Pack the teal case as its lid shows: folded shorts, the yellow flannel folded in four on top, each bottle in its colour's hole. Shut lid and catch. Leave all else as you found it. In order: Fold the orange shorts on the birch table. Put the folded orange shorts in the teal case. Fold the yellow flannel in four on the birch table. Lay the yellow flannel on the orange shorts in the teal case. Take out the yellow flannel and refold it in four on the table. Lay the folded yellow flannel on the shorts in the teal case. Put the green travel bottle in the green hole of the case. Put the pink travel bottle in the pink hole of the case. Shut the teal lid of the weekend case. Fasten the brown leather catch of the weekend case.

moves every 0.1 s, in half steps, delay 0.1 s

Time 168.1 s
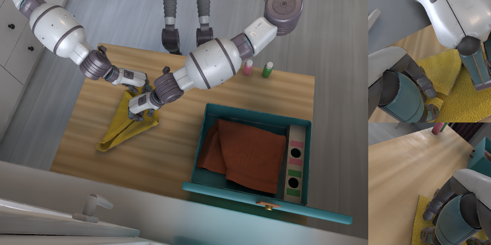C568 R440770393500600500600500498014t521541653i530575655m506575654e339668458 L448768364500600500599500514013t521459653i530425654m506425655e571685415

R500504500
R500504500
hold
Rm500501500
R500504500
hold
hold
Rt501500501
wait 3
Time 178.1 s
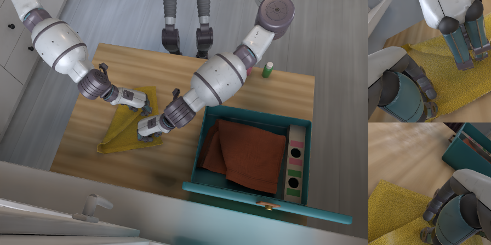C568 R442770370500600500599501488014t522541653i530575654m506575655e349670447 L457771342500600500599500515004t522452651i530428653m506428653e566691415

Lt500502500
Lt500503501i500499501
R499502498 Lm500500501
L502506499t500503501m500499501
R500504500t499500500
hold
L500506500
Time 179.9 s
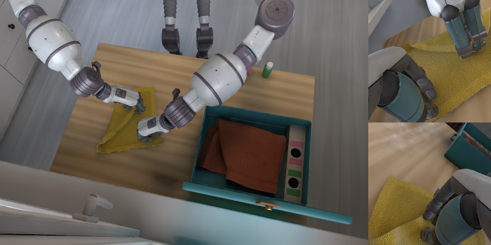C568 R434770373500600500599500488014t521542653i530576655m506575655e344671452 L457770342500600500599500515007t522456653i530428654m506429654e566691415

R465500511e482498523
R465502511t500498501i500499500e481500525
R464502509e484498522
R465502511 L500506500
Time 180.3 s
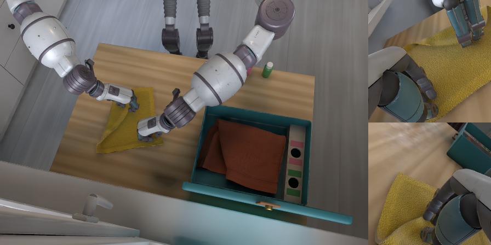C568 R428770375500600500599500488013t522542653i530575654m506575655e340670457 L457770342500600499599500515007t522456653i530428654m506429655e566691415

R467502510
R465502511
R465502511
R465502511t500499500
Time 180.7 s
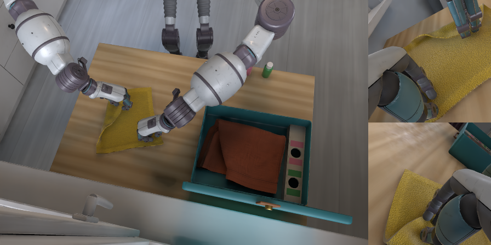C568 R420770377500600500599500488014t522541654i530575655m506575655e337670462 L457770342500600499599500515007t522456653i530428654m506429655e566691415

R465502511
R467502510e489494517
R465502511
R465500511
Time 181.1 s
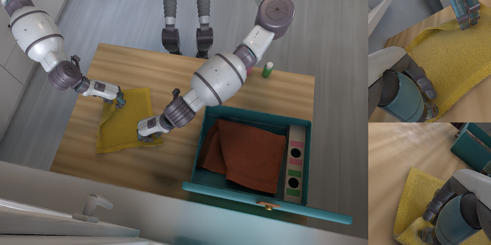C568 R413770380500600500599500488014t522541653i530575655m506575655e334670466 L457770342500600499599500515007t522456653i530428654m506429655e566691415

R465500511
R465500511
R467500510
R465500511
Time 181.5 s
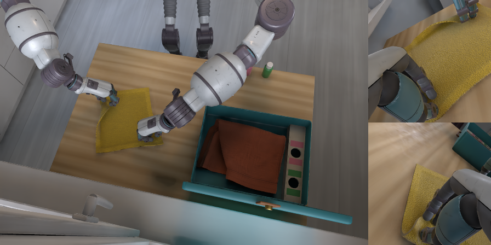C568 R406770382500600500599500488014t521541653i530575655m506575655e331670471 L457770342500600499599500515007t522456653i530428654m506429655e566691415

R465500511
R467498510
R469492509t500501500e491492518
R471484508t500499500i500502500m500501500e491490518
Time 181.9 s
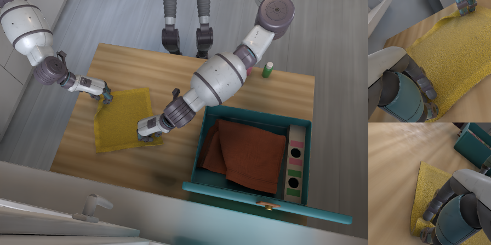C568 R400770384500600500599500488014t521540653i530575655m506575655e329670476 L457770342500600499599500515007t522456653i530428654m506429655e566691415

R476476506e492488515
R480474506
R484470504t500499500i500501500m500502500
R488468504i500501500
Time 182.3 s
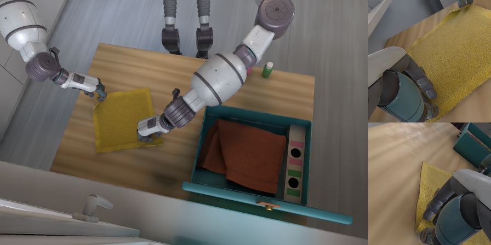C568 R394765386500600500599500488016t521539653i530576655m506576655e327668479 L457771342500600500599500515007t522456653i530428654m506429654e566691415

R493474504t500499500i500501500
R494480501i500501500
R496490500
hold
